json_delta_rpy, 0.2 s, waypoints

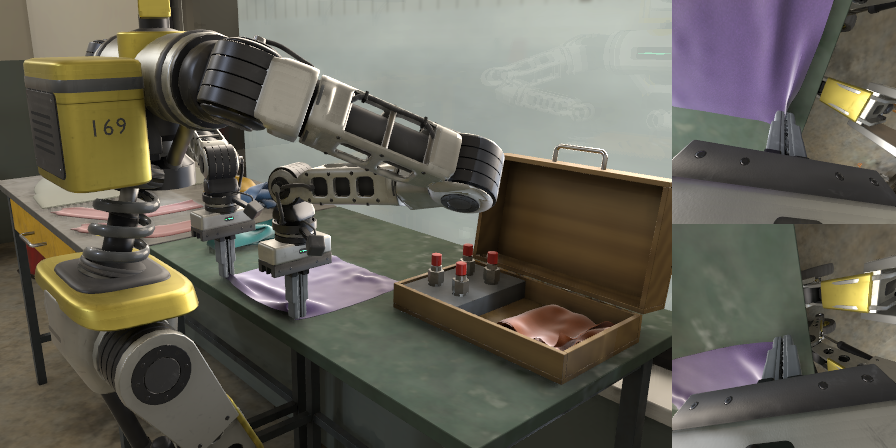R 199 -99 782, -1 -1 -100, -100 0 1, 2. L 200 138 784, 0 0 -100, -100 0 0, 2. Base. Camera -343 -896 1207, 59 76 -28, 78 -62 -1

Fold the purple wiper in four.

{"right": {"position": {"x": 2.0, "y": 0.1, "z": 13.5}, "rotation": {"roll": 0.3, "pitch": 3.1, "yaw": 0.0}, "grip": 0.00}, "left": {"position": {"x": 2.8, "y": 0.3, "z": 13.5}, "rotation": {"roll": -0.2, "pitch": 2.9, "yaw": 0.2}, "grip": 0.00}, "base": {"forward": 0.1, "left": -0.1, "turn_left": 0.0}}
